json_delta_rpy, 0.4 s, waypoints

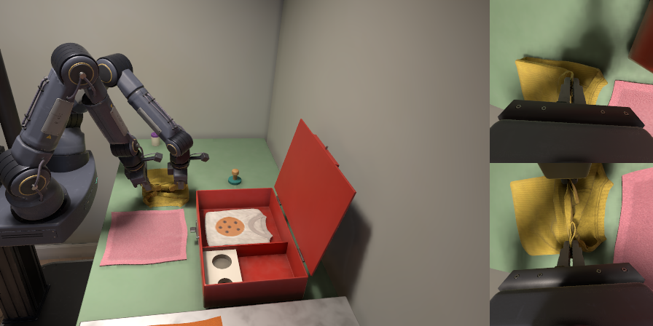R 370 5 55, 25 31 -92, 8 -95 -30, 4. L 490 7 55, 0 31 -95, 0 -95 -31, 5. Base. Camera 493 -1103 815, 18 84 -51, 98 -16 7

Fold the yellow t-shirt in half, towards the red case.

{"right": {"position": {"x": -0.1, "y": -4.9, "z": -7.9}, "rotation": {"roll": -0.6, "pitch": 0.2, "yaw": 0.1}, "grip": 0.01}, "left": {"position": {"x": 0.4, "y": -5.4, "z": -7.8}, "rotation": {"roll": -0.8, "pitch": 0.2, "yaw": 0.0}, "grip": 0.00}, "base": {"forward": -0.1, "left": -0.4, "turn_left": 0.0}}
